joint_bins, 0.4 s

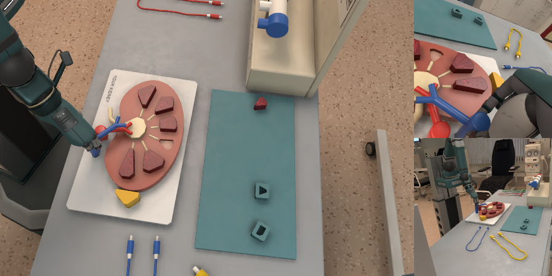R joints 10 31 145 -27 15, 426 -42 942, -5 16 -99, 92 -37 -11, 12, tips 15 28 124, 15 64 126, 7 44 63. Torso joints 752. Camera 779 -253 1664, -15 42 -90, 90 44 5

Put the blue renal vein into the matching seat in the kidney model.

128 131 127 126 128 0 128 128 128 128 128 128 128 128 128 128
